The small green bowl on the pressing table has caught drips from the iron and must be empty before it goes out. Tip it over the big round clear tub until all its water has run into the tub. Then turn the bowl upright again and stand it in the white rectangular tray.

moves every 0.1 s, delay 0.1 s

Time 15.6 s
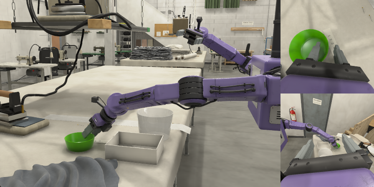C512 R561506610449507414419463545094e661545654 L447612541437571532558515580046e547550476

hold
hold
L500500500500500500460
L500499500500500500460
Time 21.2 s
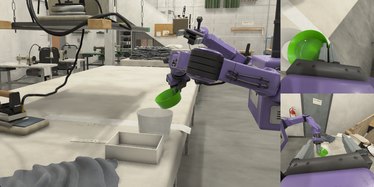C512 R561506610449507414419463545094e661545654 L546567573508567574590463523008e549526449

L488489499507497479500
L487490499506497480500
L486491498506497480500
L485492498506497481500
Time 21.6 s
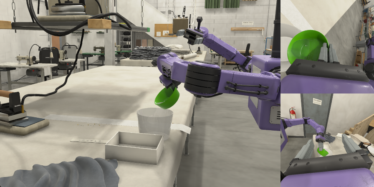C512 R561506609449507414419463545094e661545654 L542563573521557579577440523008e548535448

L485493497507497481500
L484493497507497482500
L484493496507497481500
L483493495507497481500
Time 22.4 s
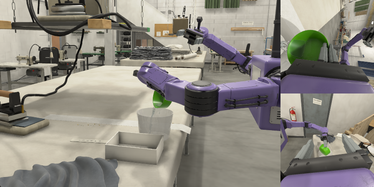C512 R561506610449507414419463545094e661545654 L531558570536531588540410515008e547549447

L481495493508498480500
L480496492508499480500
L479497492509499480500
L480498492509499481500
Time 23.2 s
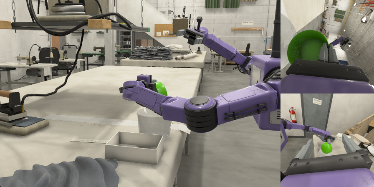C512 R561506609449507414419463545094e661545654 L518556566540498591498400499008e549561450

hold
hold
hold
hold
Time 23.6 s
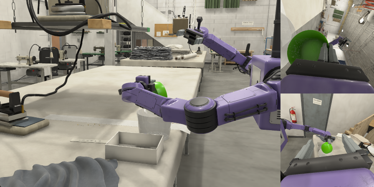C512 R561506610450507414419463545094e661545654 L518556565540496591496400498008e549562450

hold
hold
hold
hold
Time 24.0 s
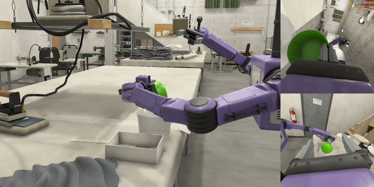C512 R561506610450507414419463545094e661545654 L518556565540497591496400498008e549562450

hold
hold
hold
hold
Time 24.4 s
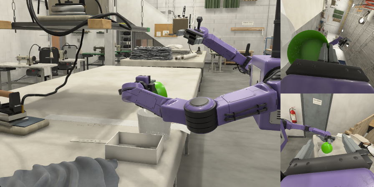C512 R561506610450507414419463545094e661545654 L518556565540497591496400498008e549562450

L502499501499500503500
L505499502498500506500
L511500504496500511500
L516501506494500515500
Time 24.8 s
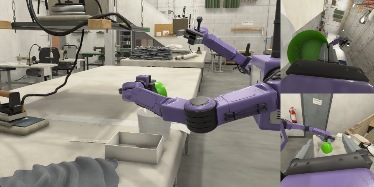C512 R561506610450507414419463545094e661545654 L518556566540498591499400499008e549561450

L520501507492501519500
L521503508491501521500
L522503508491502522500
L522505508491502522500
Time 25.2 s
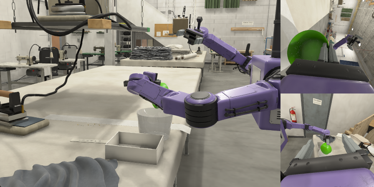C512 R561506609450507414419463545094e661545654 L524557568540514591519402507008e548556448

L521505507492502521500
L520506506492502521500
L520507506492501522500
L520507506492501522500
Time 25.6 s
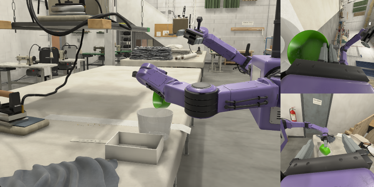C512 R561506610450507414419463545094e661545654 L532559571536533588543411516008e547549447

L519507506492501522500
L518507505492502522500
L517508504492502522500
L516509503492502522500
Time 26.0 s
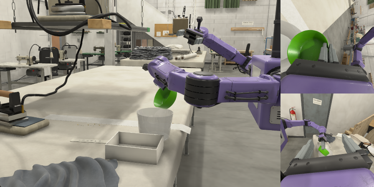C512 R561506609450507414419463545094e661545654 L538561573526549583565427522007e547540447

L514510502492501522500
L511510501492501522500
L507510496492501522500
L502509491492502522500
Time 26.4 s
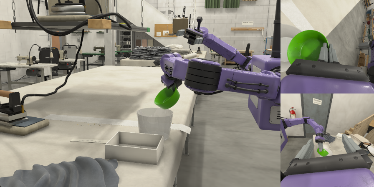C512 R561506609450507414419463545094e661545654 L543565574513562578582449527007e548531448

L496508483492502522500
L489508477493502522500
L482509469493501522500
L476510463493501522500
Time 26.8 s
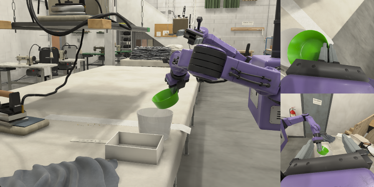C512 R561506610450507414419463545094e661545654 L543568569497570572593475528007e551522447

L469511456493501521500
L464512451493501520500
L460514449494501517500
L459515448495502513500
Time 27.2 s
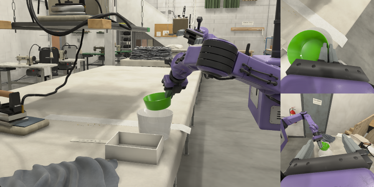C512 R561506610450507414419463545094e661545654 L533571556480572567596501528007e555519437

L459518449497502509500
L460521450498501506500
L462527453499501503500
L465531456
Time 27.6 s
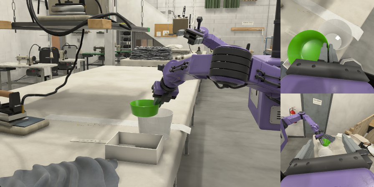C512 R561506610450507414419463545094e661545654 L519577538472571564596515525008e560524424

L472535464500501500500
L479534473
L487527483
L493517491
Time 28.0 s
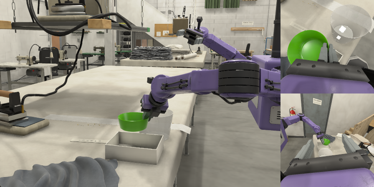C512 R561505609450507414419463545094e661545654 L508588525472571564596516524008e563531418

L497508496
hold
hold
hold
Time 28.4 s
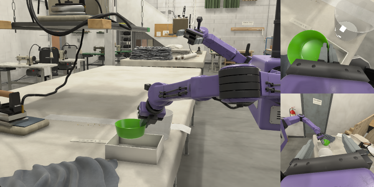C512 R561506610450507414419463545094e661545654 L507593522472571564596516524008e563533417

L501505500
L502511500500501500500
L503522500499502500500
L502530500
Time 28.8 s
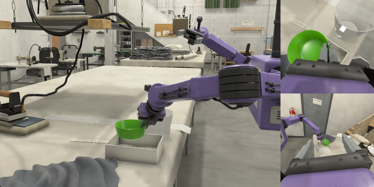C512 R561506609450507414419463545094e661545654 L507594522472571564596516524008e563533417

L501535499
L501535499
L500528499500500501500
L501522500
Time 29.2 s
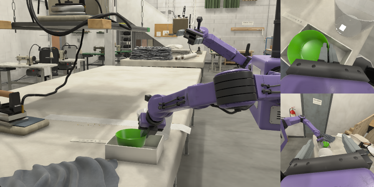C512 R561506610449507414419463545094e661545654 L507605522473572564596516523007e561537419

L501513500
L500508500
hold
hold
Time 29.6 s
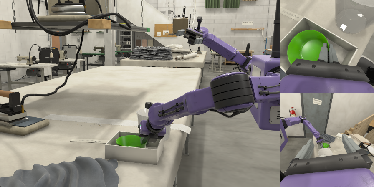C512 R561506610450507414419463545094e661545654 L507611522473572564596517522008e560539420

hold
hold
hold
hold
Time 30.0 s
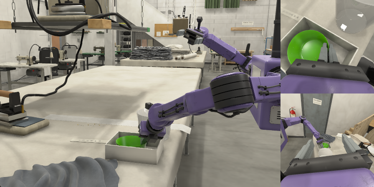C512 R561506610450507414419463545094e661545654 L507612522472572564596517522008e560539420

hold
hold
hold
hold
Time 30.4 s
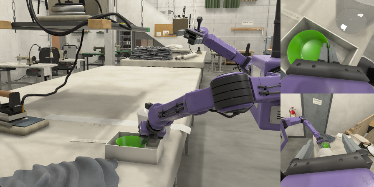C512 R561506610450507414419463545094e661545654 L507612522472571564596517522008e560539420

L500500500500500499514
hold
hold
hold
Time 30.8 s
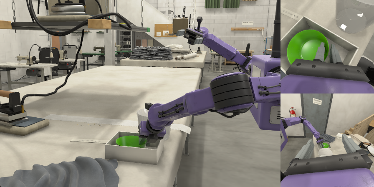C512 R561506609450507414419463545094e661545654 L507612522473572564596516522022e560539420

hold
L501498499
L501495497
L503486493
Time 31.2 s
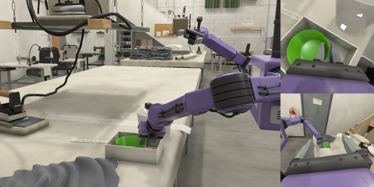C512 R561506610450507414419463545094e661545654 L507612522473572564596516522022e560539420

L505476489
L508462484
L509450479500500500540
L510443477500500500540
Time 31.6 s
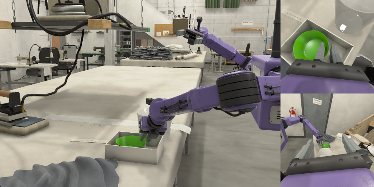C512 R561506610450507414419463545094e661545654 L509605519473572564596516523022e564537416

L510442477500500500540
L509451481500500500534
L506463487
L504479493
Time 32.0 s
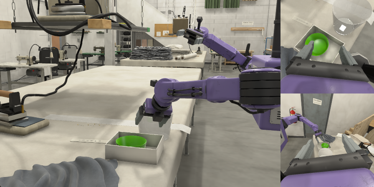C512 R561505609450507414419463545094e661545654 L512585511472571564596517523094e573534407

hold
hold
hold
hold
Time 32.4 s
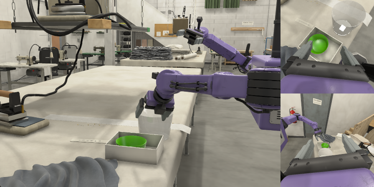C512 R561506610450507414419463545094e661545654 L513580510472571564596517523094e575533405

hold
hold
hold
hold
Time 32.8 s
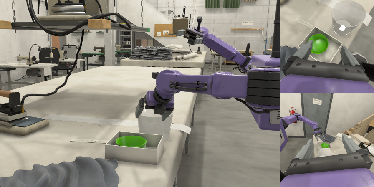C512 R561505609450507414419463545094e661545654 L513580510472572564596517523094e575533405

hold
hold
hold
hold
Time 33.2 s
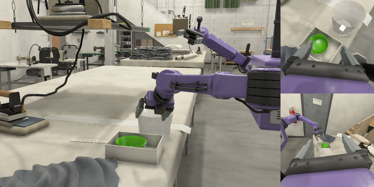C512 R561506609450507414419463545094e661545654 L513580510472572564596516523094e575533405

hold
hold
hold
hold
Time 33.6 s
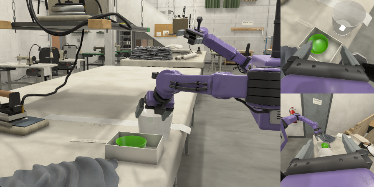C512 R561506609450507414419463545094e661545654 L513580510472572564596516523094e575533405

hold
hold
hold
hold
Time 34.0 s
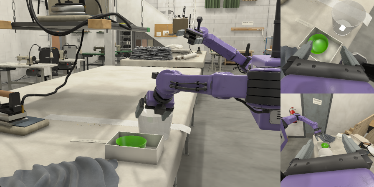C512 R561506609450507414419463545094e661545654 L513580510472572564596516523094e575533405

done
